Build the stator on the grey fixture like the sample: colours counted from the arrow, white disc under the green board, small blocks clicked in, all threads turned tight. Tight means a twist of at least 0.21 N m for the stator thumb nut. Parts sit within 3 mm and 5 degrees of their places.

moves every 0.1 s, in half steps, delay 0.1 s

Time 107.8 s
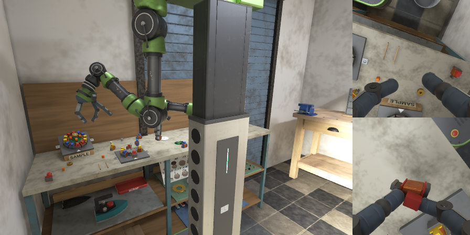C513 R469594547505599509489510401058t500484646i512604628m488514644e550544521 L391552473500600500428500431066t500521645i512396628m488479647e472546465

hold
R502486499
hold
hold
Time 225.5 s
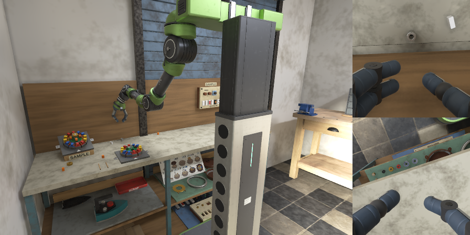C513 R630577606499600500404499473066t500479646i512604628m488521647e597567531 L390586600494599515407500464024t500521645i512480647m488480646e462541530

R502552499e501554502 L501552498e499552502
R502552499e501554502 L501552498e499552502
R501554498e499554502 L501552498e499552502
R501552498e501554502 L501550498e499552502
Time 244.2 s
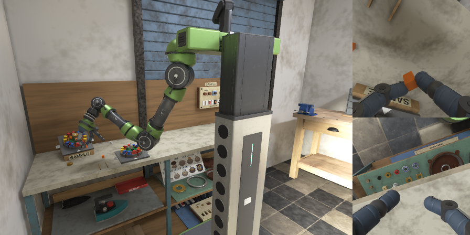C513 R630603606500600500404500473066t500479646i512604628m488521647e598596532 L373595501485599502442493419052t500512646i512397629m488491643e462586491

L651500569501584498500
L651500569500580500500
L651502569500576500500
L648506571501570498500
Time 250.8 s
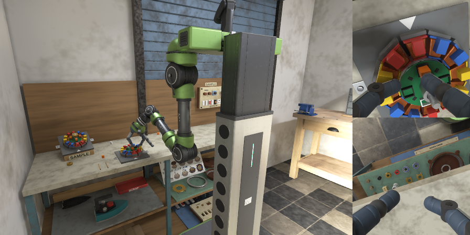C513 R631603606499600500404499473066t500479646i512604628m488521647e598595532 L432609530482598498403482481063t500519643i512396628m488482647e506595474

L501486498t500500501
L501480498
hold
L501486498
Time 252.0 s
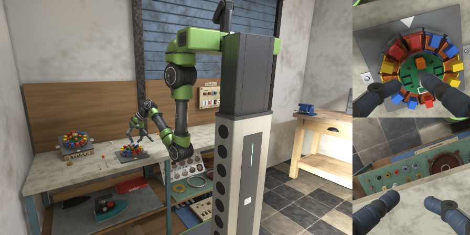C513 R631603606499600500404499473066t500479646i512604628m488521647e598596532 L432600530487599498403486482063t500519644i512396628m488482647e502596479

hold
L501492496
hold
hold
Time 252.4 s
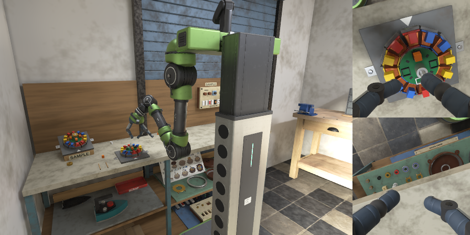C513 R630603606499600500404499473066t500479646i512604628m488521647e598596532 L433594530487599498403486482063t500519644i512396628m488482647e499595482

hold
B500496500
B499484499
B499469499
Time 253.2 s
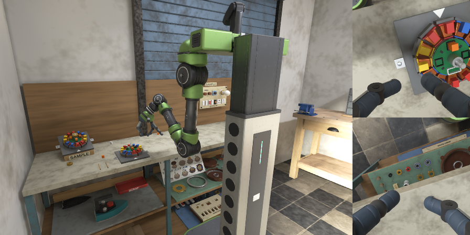C513 R647604614499600500404499474066t500479646i512604628m488521647e611596539 L449593539486599497403486482063t500519644i512396628m488482647e512595489

hold
hold
hold
hold
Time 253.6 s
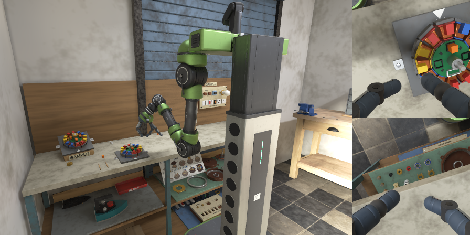C513 R644602613500600500404500473066t500479646i512604628m488521647e612596539 L446595537487599498402487482063t500519644i512396628m488482647e514595490

hold
hold
hold
hold
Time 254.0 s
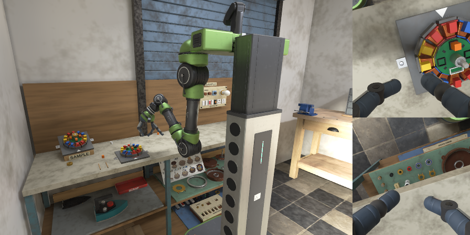C513 R646603613499600500404499473066t500479646i512604628m488521647e612596540 L448594538487599498403486482063t500519644i512396628m488482647e514595490

hold
hold
hold
L493504533504496499500
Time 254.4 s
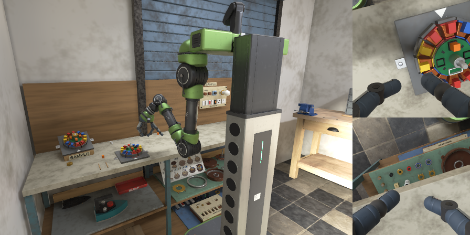C513 R646603613499600500404499473066t500479646i512604628m488521647e612596540 L447594538487599498402487482063t500519644i512396628m488482647e514595490

L484510572509492498500
L474512615515486498500
L471510641519482499500
L475504657521480500500
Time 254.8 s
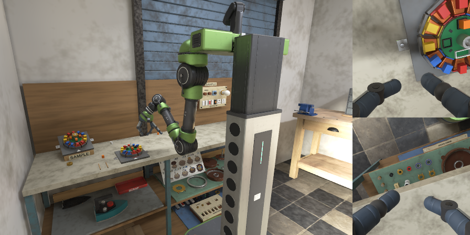C513 R646603613499600500404499473066t500479646i512604628m488521647e612596540 L445596550488599502403488477063t500519644i512396628m488482647e510595496

L481502665519480499500
L489500667519478497500
L495500667518478497500
L504500667515476498500
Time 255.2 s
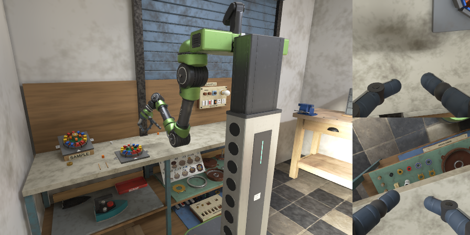C513 R646603613499600500404499473066t500479646i512604628m488521647e612596539 L441596578488599511407492464063t500519644i512396628m488482647e501590513

L512502667513476497500
L520502667513474499500
L528500668512472501500
L541500665512470503500
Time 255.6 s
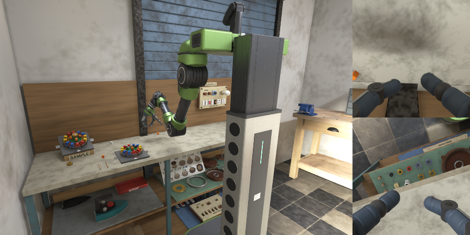C513 R646603613499600500404499473066t500479646i512604628m488521647e612596539 L443597606487598516413496451063t500519644i512396628m488482647e497582532

L554506656507470504500
L570530629500468506500
L579558597492468508500
L566580554490472508500
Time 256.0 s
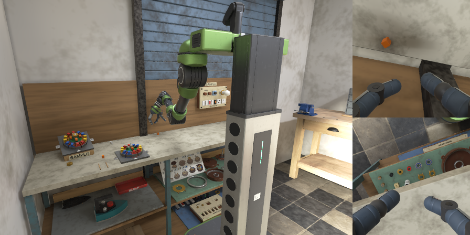C513 R646603613499600500404499473066t500479646i512604628m488521647e612596539 L452600631481597515423495436063t500519644i512396628m488482647e498568551

L544584522490480506500
L520564503
hold
L501512496
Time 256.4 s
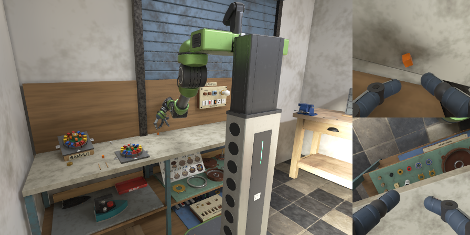C513 R646603613499600500404499473066t500479646i512604628m488521647e612596539 L459612636477597507431489428063t500519644i512396628m488482647e501559559

hold
hold
hold
L499520498500504500500i500498498
L498540499500506500500
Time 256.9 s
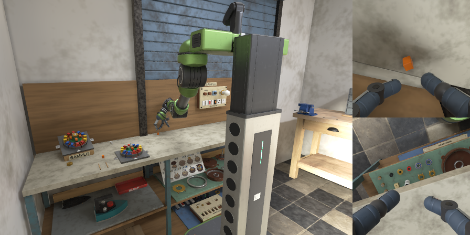C513 R646603613499600500404499473066t500479646i512604628m488521647e612596539 L459613636477597507431489428063t500519644i512396628m488482647e501559559

L498554499500506500500
L498550499500506500500
L498534499
L499516498
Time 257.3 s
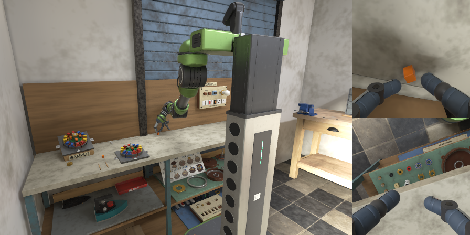C513 R646603613499600500404499473066t500479646i512604628m488521647e612596539 L459620636477597508429489431064t500519644i512395626m488482647e501559559

L499504498502500501500i500499499
hold
hold
hold
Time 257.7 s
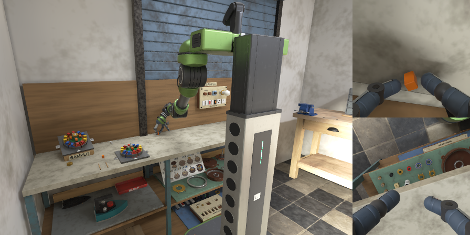C513 R646603613499600500404499473066t500479646i512604628m488521647e612596539 L459623636477597508428489431064t500519644i512394626m488482647e501559559

Lt500497502m500507498
Lt500497501
Lt500497501m500507497
Lt500495500m500507497
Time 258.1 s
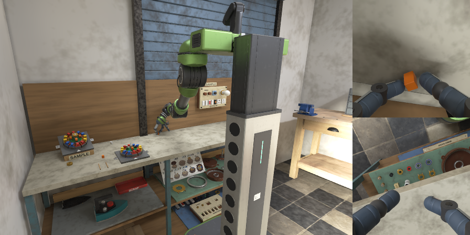C513 R646603613499600500404499473066t500479646i512604628m488521647e612596539 L459623636477597508428489431059t500517646i512394626m488487645e501559559

Lm500507497
Lm500507497
Lt500496499m500507497
Lt500494498
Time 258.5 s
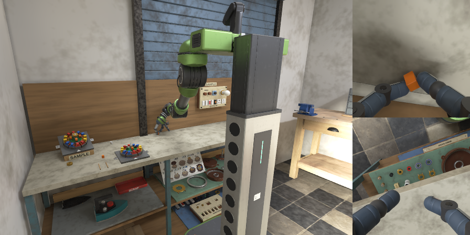C513 R646603613499600500404499473066t500479646i512604628m488521647e612596539 L459623636477597508428489431055t500515646i512394626m488492643e501559559

Lt500492498
Lt500492497
Lt500491497
hold
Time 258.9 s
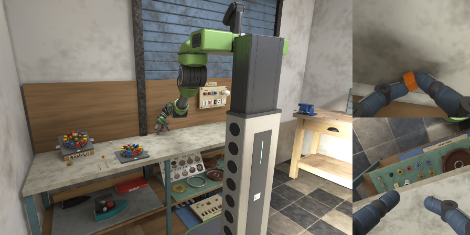C513 R646603613499600500404499473066t500479646i512604628m488521647e612596539 L459623636477597508428489431053t500513646i512394626m488491643e501559559

hold
L501462496506494502500
L500428494513488504500
L496412484533478507500
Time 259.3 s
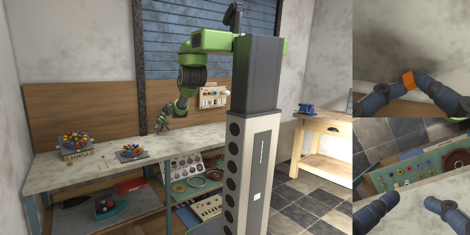C513 R646603613499600500404499473066t500479646i512604628m488521647e612596539 L459620636477597509430490430053t500512646i512394626m488490643e501560559

L493420471553470511500
L486436455570460511500
L474454435581446508500
L464470420586432503500
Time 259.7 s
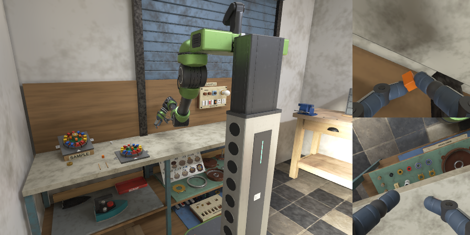C513 R646603613499600500404499473066t500479646i512604628m488521647e612596539 L457607633468589532443509418053t500512646i512394626m488490644e503571548

L459484410586420497500
L457490407584414490500
L454490411580410483500
L452490418575408475500
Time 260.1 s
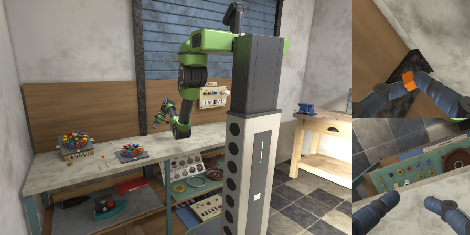C513 R646603613499600500404499473066t500479646i512604628m488521647e612596539 L450604619450568553482552416053t500512646i512394626m488490644e505585529

L451488430569406467500
L451492443564404457500
L453498458558406448500
L455506469552406440500
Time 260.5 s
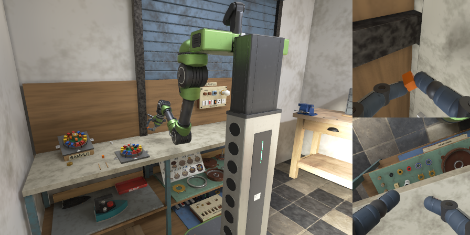C513 R646603613499600500404499473066t500479646i512604628m488521647e612596539 L442602608435559547533578447053t500512646i512394626m488490644e504589518

L458510472545408434500
L459510468538408430500
L460502456532406430500
L463496440528404429500
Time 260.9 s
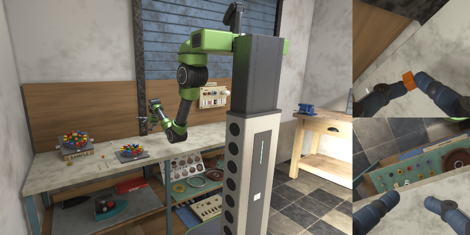C513 R646603613499600500404499473066t500479646i512604628m488521647e612596539 L435604603439573529576565496053t500512646i512394626m488490644e497587520

L468494421524402430500
L476494400518402428500
L483492381513402429500
L488490364511402430500
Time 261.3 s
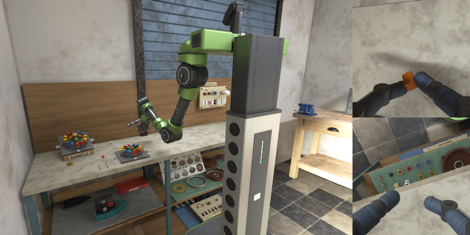C513 R646603613499600500404499473066t500479646i512604628m488521647e612596539 L430604590461592512583529549053t500512646i512394626m488490644e490586518

L490484350510402432500
L492474340510402434500
L490462335510404441500
L491466338509410446500
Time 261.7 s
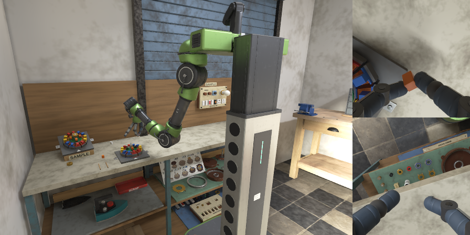C513 R646603613499600500404499473066t500479646i512604628m488521647e612596539 L429601565495600505548498588053t500512646i512394626m488490644e486588508

L493490345505420454500
L498522367500434461500
L500556409497454472500
L500566448497472482500
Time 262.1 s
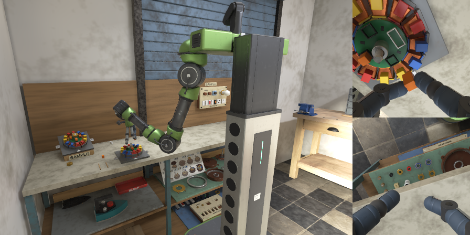C513 R646603613499600500404499473066t500479646i512604628m488521647e612596539 L428601541517598511504488599053t500512645i512394626m488490644e488591496

L501550480498486493500
L502526492
hold
hold
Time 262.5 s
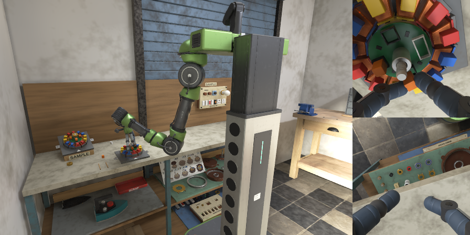C513 R646603613499600500404499473066t500479646i512604628m488521647e612596540 L428608537521597512494489599053t500512645i512394626m488490644e493592493

hold
L504502499513506506500
L506504500523512508500
L507506498523510508500
L504504499
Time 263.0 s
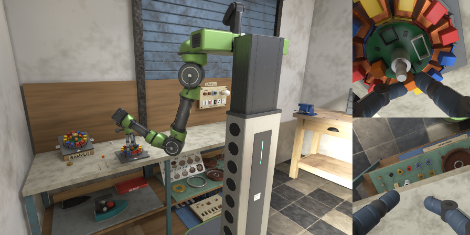C513 R645603613499600500404499473066t500479646i512604628m488521647e612596540 L428609537519597516497484599053t500512645i512394626m488490644e494593492

L502506499
L502506499502502501500
L501506498
L501506498
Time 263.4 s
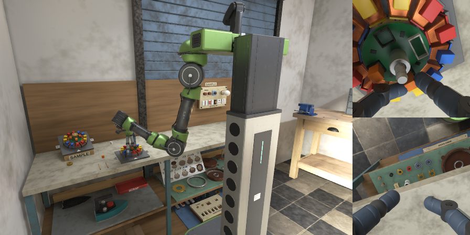C513 R646603613499600500404499473066t500479646i512604628m488521647e612596539 L428610537518596522500478597053t500512645i512394626m488490644e496593491

hold
hold
hold
hold
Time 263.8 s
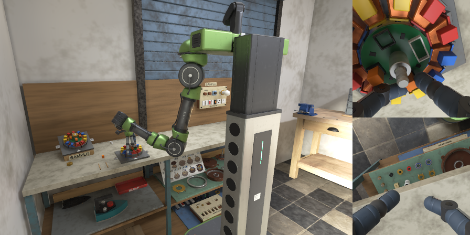C513 R646603613499600500404499473066t500479646i512604628m488521647e612596540 L428611537518596522501478597053t500512645i512394626m488490644e496593491

Lt500503499m500497499
hold
Lt500503499m500497499
Lt500503499m500497499
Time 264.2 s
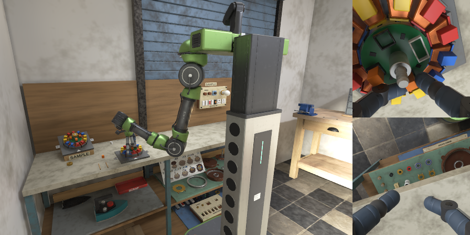C513 R646603613499600500404499473066t500479646i512604628m488521647e612596540 L428611537518596522501478597056t500513645i512394626m488488643e496593491

Lt500506500m500497499
Lt500505501m500496500
Lm500495501
Lm500495501
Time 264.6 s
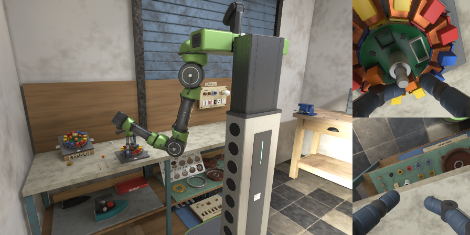C513 R646603613499600500404499473066t500479646i512604628m488521647e612596540 L428611537518596522501478597062t500518645i512394626m488485642e497593491

Lm500494502
Lm500494501
Lm500497501
Lm500501500
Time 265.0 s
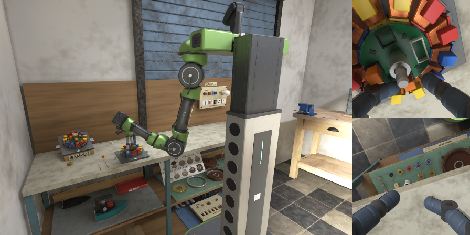C513 R646603613499600500404499473066t500479646i512604628m488521647e612596540 L428611537518596522501478597066t500520645i512394626m488480643e497593491

Lm500502500
hold
L502490499499498502500i500501501
L502474499496494505500m500501501
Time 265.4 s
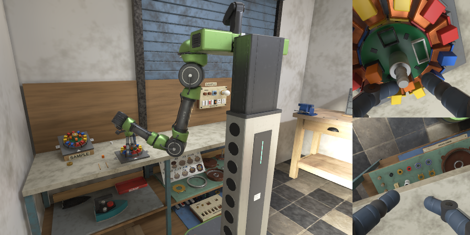C513 R646603613499600500404499473066t500479646i512604628m488521647e612596540 L428611537518596522501478597066t500520645i512394626m488480643e496593491

L507466490492488512500m500501502
L516468473485480523500t500499500i500501501m500502502
L518480464484478527500i500501501m500502502
L517494467485480523500
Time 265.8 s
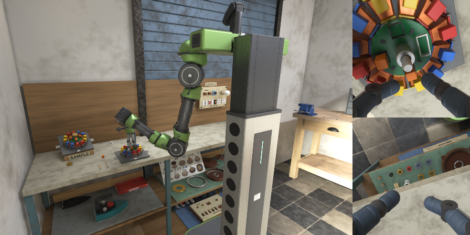C513 R645603613499600500404500473066t500479646i512604628m488521647e612596540 L429607535508598518495483598065t500519645i512395627m488481645e499594491

L512502478489486516500i500501501
L505508489
L502514494
L501518498
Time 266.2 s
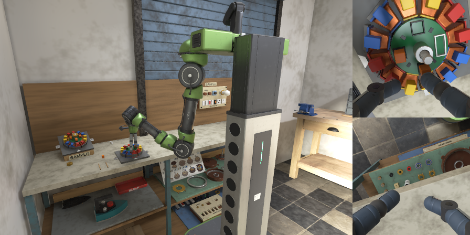C513 R646603613499600500404499473066t500479646i512604628m488521647e612596540 L431607532499599512489488599063t500519645i512396628m488482646e507595489

L501524498
L503530497t500501501
L501538496t500502502
L501544496t500501502
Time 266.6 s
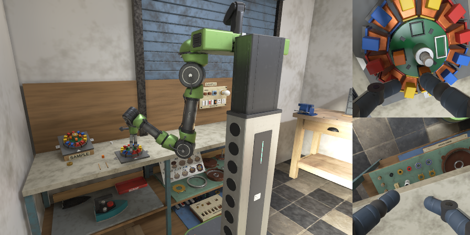C513 R646603613499600500404499473066t500479646i512604628m488521647e612595539 L431608532497599514489486598062t500518644i512396628m488482646e508595489

L501544496
L501544496t500502502
L501536496
L501520496
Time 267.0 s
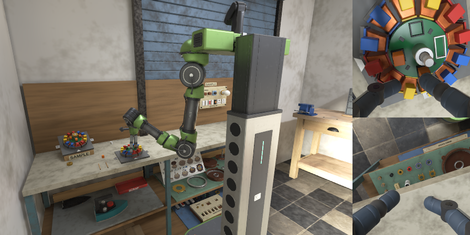C513 R646603613499600500404499473066t500479646i512604628m488521647e612595539 L431608532496599516489484598061t500517643i512396628m488482646e509595488

L501504496t500501502
L501488498t500501501
L501482498
hold
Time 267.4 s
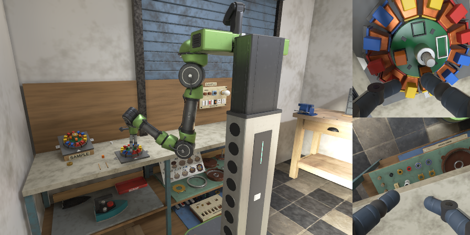C513 R646603613499600500404499473066t500479646i512604628m488521647e612596540 L431608531498599513488486598063t500519645i512396628m488482646e508595489

L502486499
hold
hold
hold
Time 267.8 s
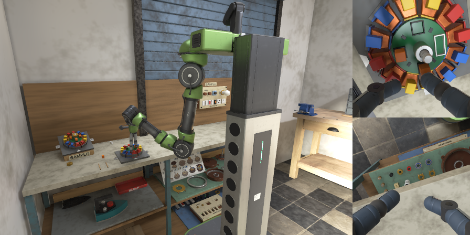C513 R646603613499600500404499473066t500479646i512604628m488521647e612596540 L431606531498599512489488599063t500519645i512396628m488482646e507595489

L488470497
L471444494500498500500
L428438489498492499500
L390454484494486498500
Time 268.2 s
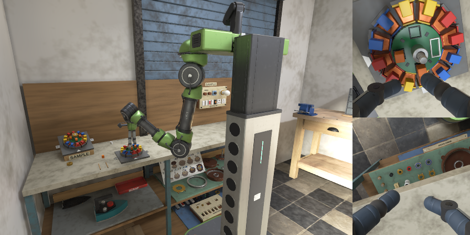C513 R646603613499600500404499473066t500479646i512604628m488521647e612596540 L428601531498599512488488599063t500519645i512396628m488482646e503595490

L360474482490482497500
L346488480490478499500
L342496479490476499500
L344506478488474499500
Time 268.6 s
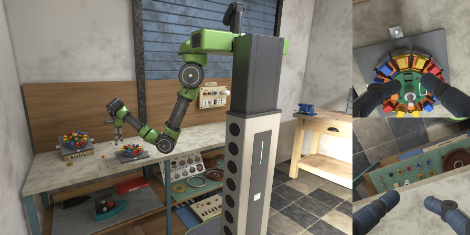C513 R645603613499600500404499473066t500479646i512604628m488521647e612596540 L405597529499600507478493597063t500519645i512396628m488482646e484589493

L360534480490476499500
L384564484490480499500
L424586489494486500500
L460586493496492501500
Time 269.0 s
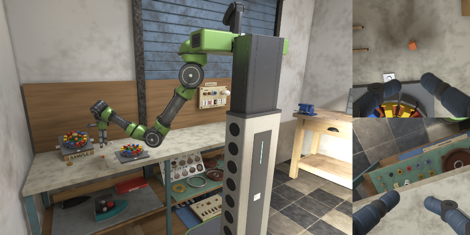C513 R645603613499600500404499473066t500479646i512604628m488521647e612596540 L383603526501600501465499594063t500519645i512396628m488482646e468582495

L487562496
L501534498499498502500
hold
hold
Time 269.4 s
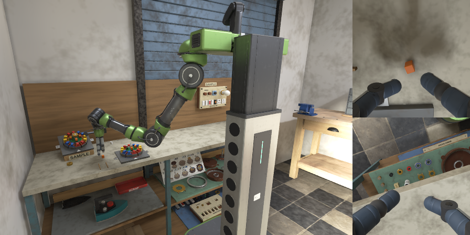C513 R645603613499600500404500473066t500479646i512604628m488521647e612596539 L380613525501600500463500593063t500519645i512396628m488482646e467581495

hold
hold
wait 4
L502520499500504500500i500499498
L502540499500508500500
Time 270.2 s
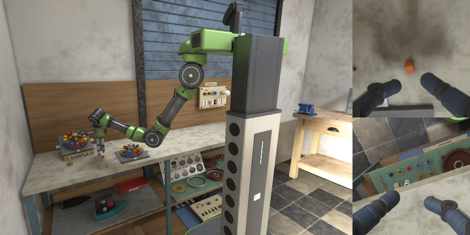C513 R645603613499600500404500473066t500479646i512604628m488521647e612596539 L380613525500600500463500593063t500519645i512396628m488482646e468582495

L502552499500510500500i500500499
L501548498i500500501
L501532498i500501501
hold
